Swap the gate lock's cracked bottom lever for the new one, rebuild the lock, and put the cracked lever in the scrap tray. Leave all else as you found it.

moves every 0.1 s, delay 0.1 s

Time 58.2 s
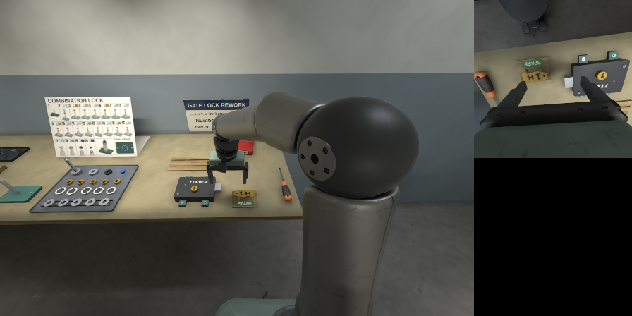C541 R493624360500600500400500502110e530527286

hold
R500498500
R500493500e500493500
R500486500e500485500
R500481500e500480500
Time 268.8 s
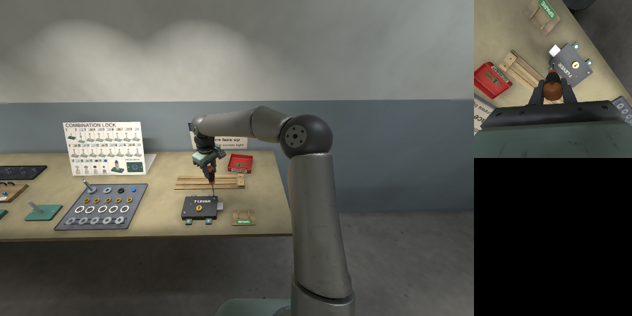C541 R473637382502600499456500410031e537552325

R499500499499442500500e513510509
R500501499500441500500
R501500498500441500500
R501500499500441500500e516513509
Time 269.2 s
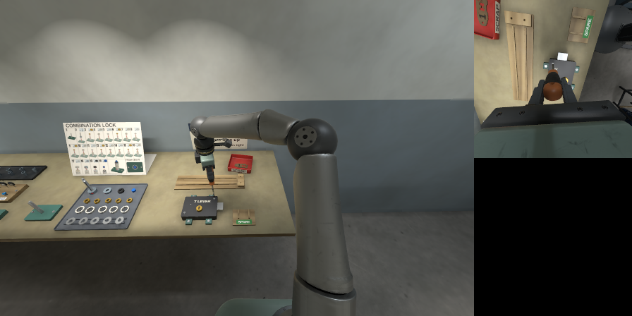C541 R473637381502600501543500410031e543557329

R501500500500442500500
R502500500499442500500
R501500499499441500500e514516510
R501500500500441500500
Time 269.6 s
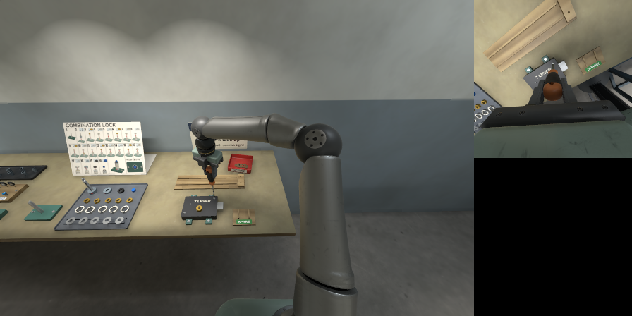C541 R474637381501600502594499466031e548561332

R501500500500441501500
R501500500500441500500e512519510
R501501501500444500500
R501506501499458500500
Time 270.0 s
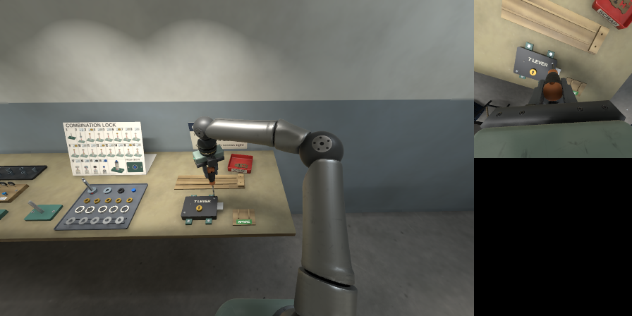C541 R474637381499600502585500552031e553569336

R500509500499473500500
R500507500500487500500
R500505500
R500505500500500500500
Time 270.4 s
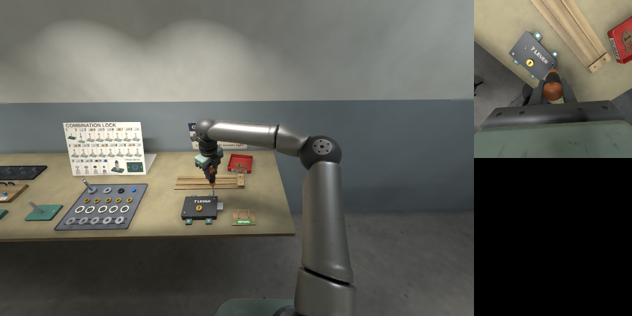C541 R474638381498600501562500579031e555573338

hold
R500505500500504500500
R499505500500525500500
R499505500500548500500e493488495
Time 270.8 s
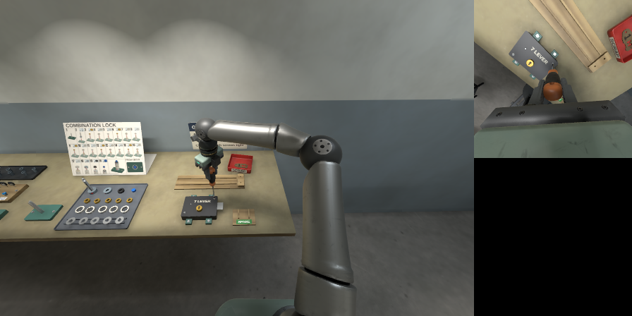C541 R474638381498600501567500574031e555573338

R499505499500558500500e491486494
R499505500500560500500e490484492
R499505500500561500500e488484492
R498505500500558499500e487486492
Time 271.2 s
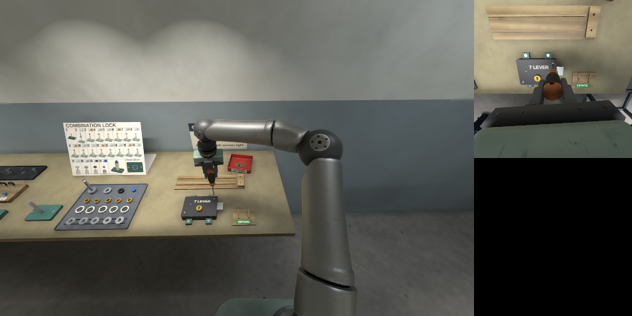C541 R474639381500600502600500499031e552567335

R499505500500544499500
R500505500500529500500
R500505500500522500500
R500505501500520500500
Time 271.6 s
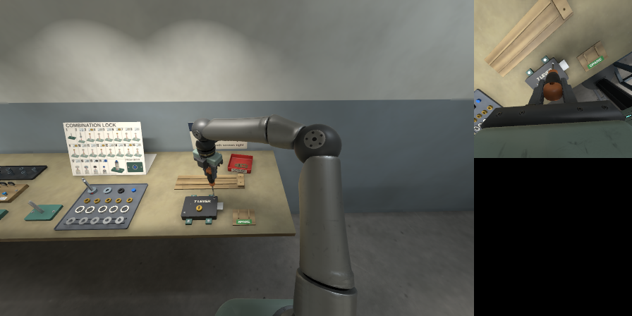C541 R473638381501600502583500444031e547561332

R500505501500521500500
R500505501500524500500
R499505501500537499500e491495497
R499505501500552499500e488492495
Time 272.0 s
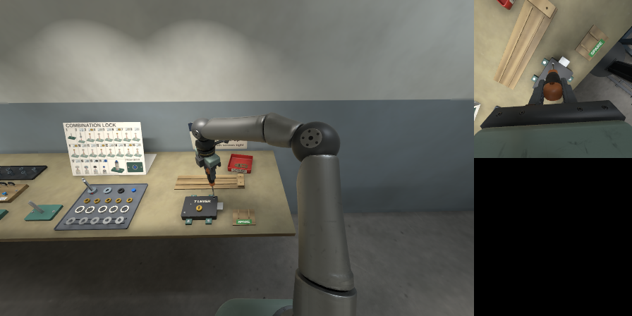C541 R473638381502600501559500419031e545559331

R500505501500559500500e487490492
R500505501500557500500e487491492
R500505501500544500500e490494495
R500505501500529500500
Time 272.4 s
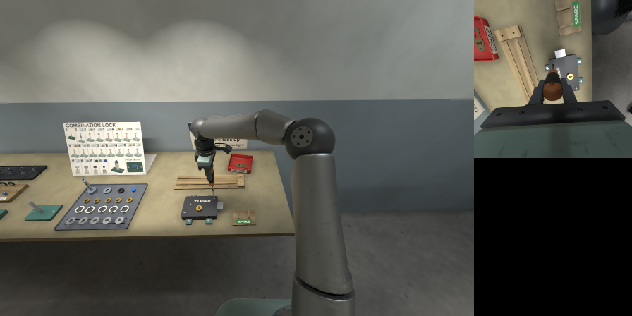C541 R473638382502600500482500402031e540555328

R500505501500522500500
R500505501500521500500
R501505500500521500500
R501505500500524500500
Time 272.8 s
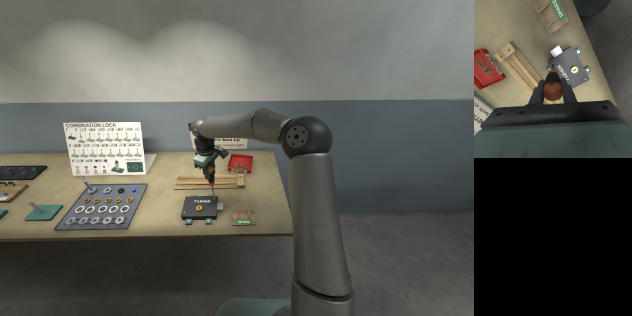C541 R473639382502600499451500413031e537553326

R501505501500537500500
R501505501500552500500e490495495
R501505501500559499500e489495494
R501505501500560500500
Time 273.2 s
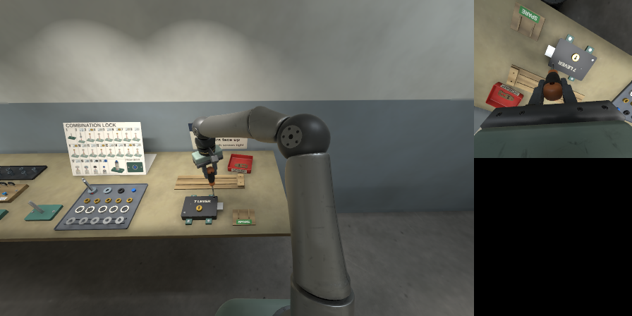C541 R473639382501600498409500458031e534551324

R501505500500560500500
R501505500500561500500
R501505500500561500500
R501505500500557500500e490495493
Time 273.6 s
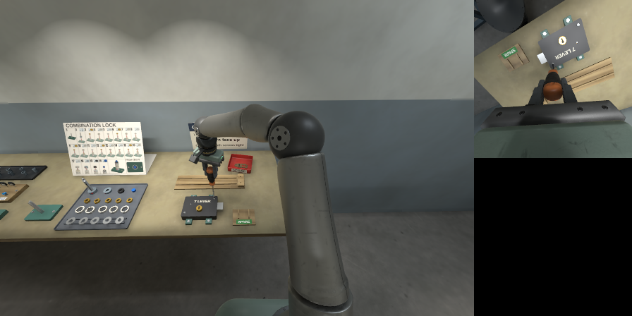C541 R474639382499600498411500545031e529547319

R501505499500544500500
R501505500500529500500
R500505500500522500500
R500505500500521500500
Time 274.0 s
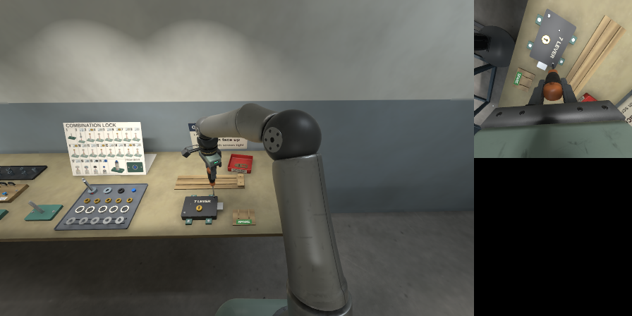C541 R474639382498600499453500588031e525545316

R500505499500521500500
R500505499500524500500
R500505499500537500500
R500505499500552500500
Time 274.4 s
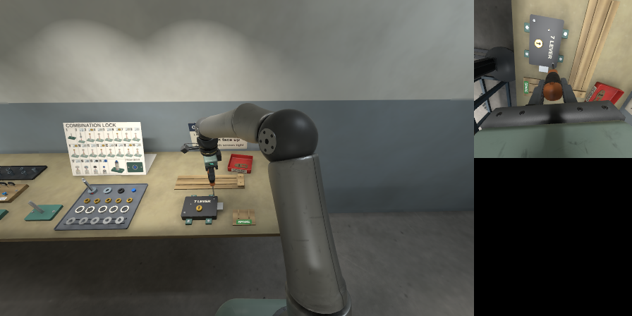C541 R474639382498600500482500598031e523544314

R500505499500559500500e488497493
R500505499500556500500
R500505500500536500500
R500505500
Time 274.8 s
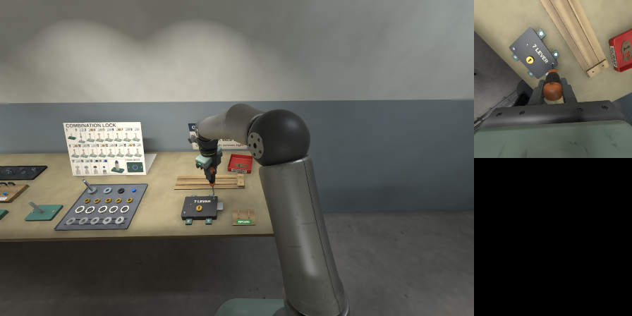C541 R474639381498600501560500580031e517542310

R500505500500503500500
hold
R500504500
R501498501500498500500
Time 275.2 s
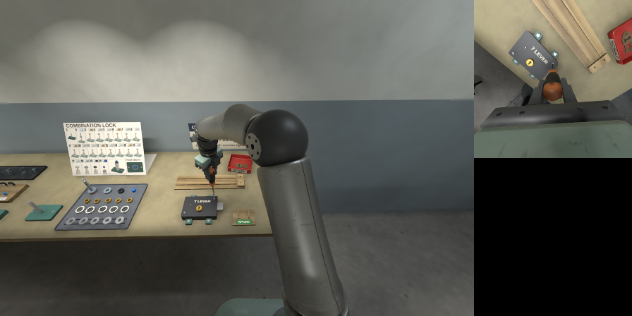C541 R474639381499600501561500579031e517542310

R501493501500494500500
R501493501500484500500
R500497501500471500500
R500500501499457500500
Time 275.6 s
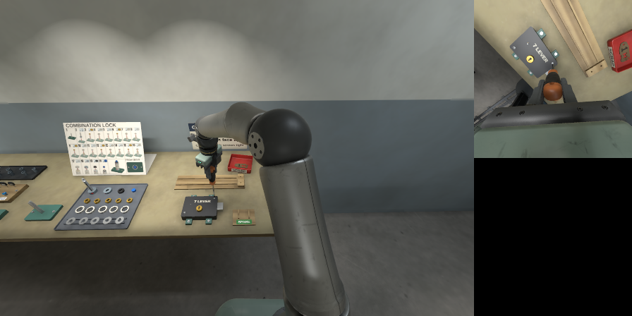C541 R474637381498600501538500592031e519542310

R500500501499447500500
R499500501500443501500e515506511
R499501501500442501500
R500500502500442500500
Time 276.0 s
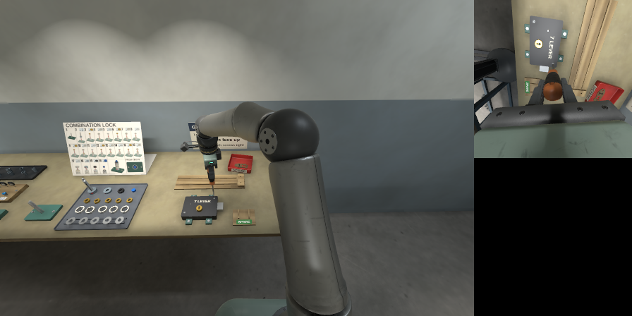C541 R474637382498600499467500594031e523543314

R499500501500441500500
R499500500499441500500
R499500500499441500500e512508512
R498500500500442500500
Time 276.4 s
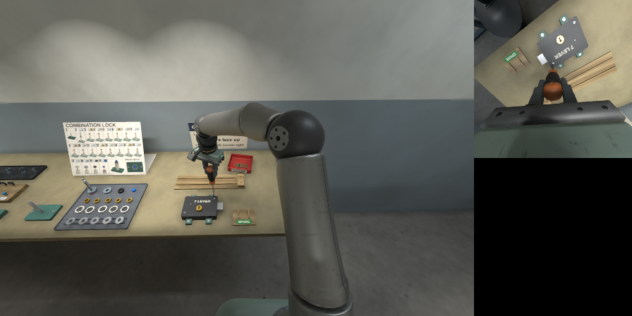C541 R474637382500600497406500533031e528546318

R499500500500441500500
R499500499500441500500e512509510
R499500499500441500500
R500501499499442500500
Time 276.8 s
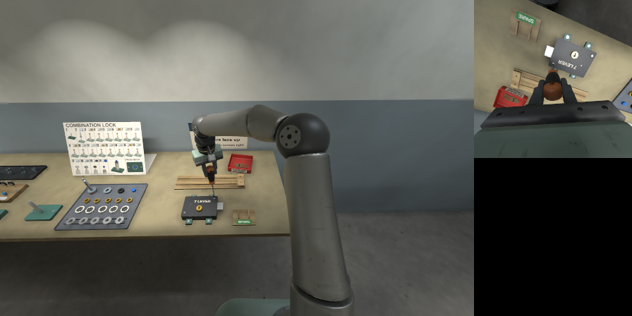C541 R473637382502600498415500447031e533550322

R499500499499442500500
R499500499500441500500e514509509
R500500498500441500500
R501500499500442500500
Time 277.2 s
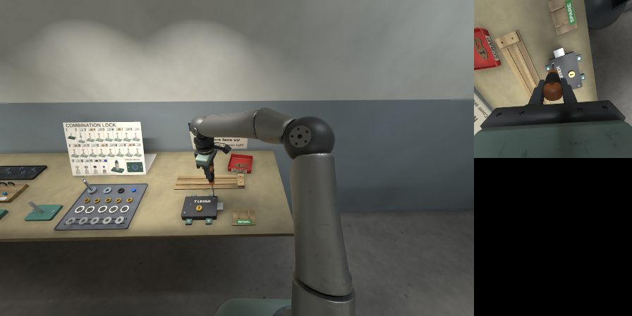C541 R473637381503600500489500401031e538554326

R501500499500442500500
R501500499500441500500e516513510
R501500499499441500500
R501500500499442500500
